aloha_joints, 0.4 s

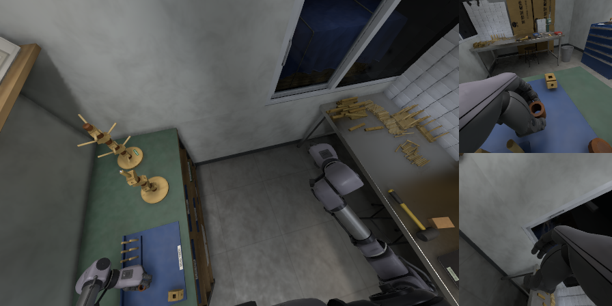R joints -20 40 130 0 -65 20, 418 -435 370, 19 -39 -90, 98 6 18, 43, tips 15 18 124, 23 76 125, 5 76 125, -11 40 66, -27 38 59. L joints -25 39 78 80 -86 -95, 70 431 73, -47 -5 -88, -13 99 1, 27, tips 15 -25 124, 22 -67 125, 5 -66 125, -11 -40 63, -27 -38 56. Torso joints 742. Base. Camera 221 -13 985, 43 -9 -90, -21 -98 0
[-0.445, 0.686, 1.367, 1.390, -1.499, -1.651, 0.28, 0.015, -0.025, 0.124, 0.022, -0.067, 0.125, 0.005, -0.066, 0.125, -0.011, -0.040, 0.063, -0.027, -0.038, 0.056, -0.347, 0.704, 2.269, 0.006, -1.136, 0.354, 0.45, 0.015, 0.018, 0.124, 0.023, 0.076, 0.125, 0.005, 0.076, 0.125, -0.011, 0.040, 0.066, -0.027, 0.038, 0.059, 0.742, 0.000, 0.000, 0.000]

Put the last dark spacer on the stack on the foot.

[-0.486, 0.834, 1.539, 1.652, -1.335, -1.271, 0.11, 0.016, -0.041, 0.120, 0.022, -0.060, 0.123, 0.005, -0.058, 0.122, -0.011, -0.041, 0.059, -0.027, -0.038, 0.054, -0.347, 0.702, 2.269, 0.005, -1.137, 0.352, 0.45, 0.015, 0.018, 0.124, 0.023, 0.076, 0.125, 0.005, 0.076, 0.125, -0.011, 0.041, 0.065, -0.027, 0.038, 0.059, 0.742, 0.000, 0.000, 0.000]
